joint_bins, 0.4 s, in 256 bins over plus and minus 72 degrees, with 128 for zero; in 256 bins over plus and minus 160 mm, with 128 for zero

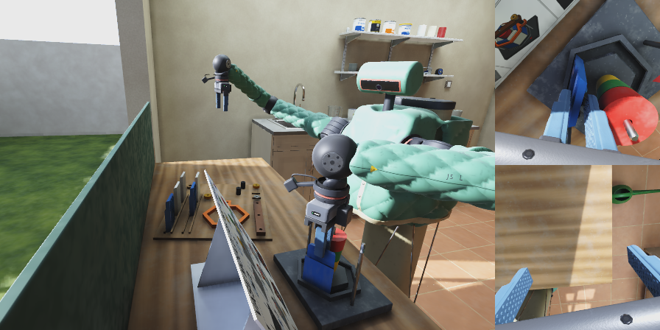R joints 132 80 -101 110 -72 116 -147, 568 -557 1175, 0 0 -100, 0 -100 0, 110. L joints 121 69 -112 119 102 -91 -15, 638 391 988, 0 0 -100, -89 -45 0, 17. Torso joints 530. Camera 991 786 1344, -37 -87 -32, -92 38 3

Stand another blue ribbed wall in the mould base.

128 128 128 128 128 128 128 255 135 124 132 123 136 121 126 40 127
